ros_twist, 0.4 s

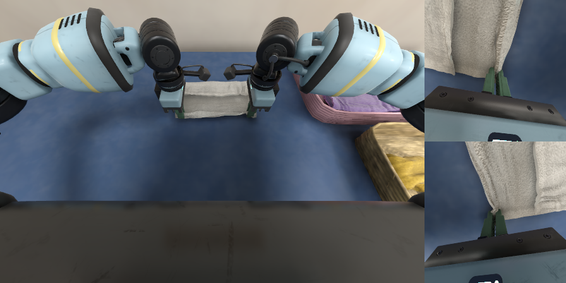R 520 -124 15, 4 1 -100, 100 0 4, 5. L 517 102 15, 4 0 -100, -100 0 -4, 6. Base. Head 0 61. Camera 213 0 375, 48 0 -87, 0 -100 0

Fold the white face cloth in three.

right_twist: {linear: {x: 0.005, y: -0.001, z: 0.009}, angular: {x: -0.01, y: 0.01, z: 0.00}}
right_gripper: {position: 0.006}
left_twist: {linear: {x: 0.006, y: -0.002, z: 0.009}, angular: {x: -0.01, y: 0.02, z: 0.00}}
left_gripper: {position: 0.007}
cmd_vel: {linear: {x: 0.000, y: 0.000}, angular: {z: 0.000}}
head: {pan: 0.00, tilt: 0.00}
